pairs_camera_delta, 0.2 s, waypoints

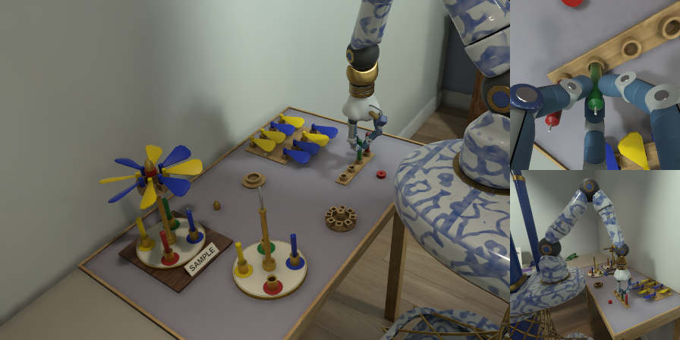R 274 -67 1227, 11 80 58, -98 0 18, 7, tips 0 -11 146, 10 6 146, -10 6 146. Base. Camera 761, -10 -80 -59

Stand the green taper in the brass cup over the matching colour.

grip=-7 thumb thumb_x=+0 thumb_y=+12 thumb_z=-7 index index_x=-16 index_y=-8 index_z=-10 middle middle_x=+16 middle_y=-9 middle_z=-10 | base forward=+0 left=+0 turn_left=+0.0
